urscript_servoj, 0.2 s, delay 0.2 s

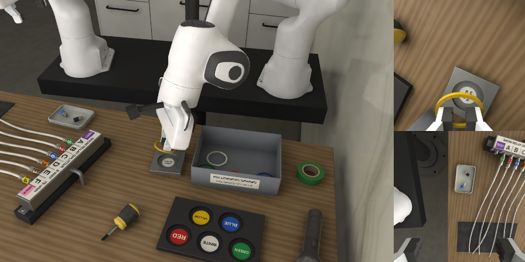R joints -32 -55 33 155 36 79 72, 366 -295 1086, 2 16 -99, 100 -5 1, 80. L joints 25 20 2 139 -35 -3 -5, 520 61 852, 33 -21 -92, -88 -41 -22, 13. Camera 1116 232 1423, -75 -12 -65, -17 99 1
servoj([-0.5606, -0.9625, 0.5679, 2.7115, 0.6293, 1.3723, 1.2528]) # right
rq_move(0) # right
servoj([0.4338, 0.3492, 0.0355, 2.4300, -0.6150, -0.0483, -0.0848]) # left
rq_move(213) # left

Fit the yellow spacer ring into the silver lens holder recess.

servoj([0.2613, 0.3967, 0.2284, 2.3751, -0.5338, 0.1041, -0.1869]) # left
rq_move(204) # left
